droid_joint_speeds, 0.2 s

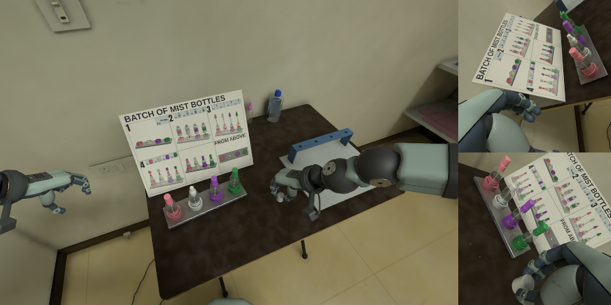R joints 134 49 39 131 29 7 -61, 426 -148 150, -1 -1 -100, 72 69 -2, 13, tips 13 26 104, 20 52 106, 5 51 105, -8 35 47. L joints 154 99 56 120 83 -10 -92, 379 383 211, -1 1 -100, -87 50 1, 49, tips 12 -8 104, 20 -70 105, 5 -70 105, -8 -34 55. Torso joints 665. Base. Head 0 48. Camera 132 1 660, 67 0 -74, 0 -100 0

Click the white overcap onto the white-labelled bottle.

[-0.26, -1.16, 0.48, -0.17, 0.03, 0.37, 1.17, 1.00, 0.000, 0.000, 0.000, 0.000, 0.000, 0.000, 0.000, 0.000, 0.000, 0.000, 0.000, 0.000, 0.00, 0.00, 0.00, 0.00, 0.00, 0.00, 0.00, 0.39, 0.000, 0.000, 0.000, 0.000, 0.000, 0.000, 0.000, 0.000, 0.000, 0.000, 0.000, 0.000, 0.001, 0.000, 0.000, 0.00, 0.00, 0.00]
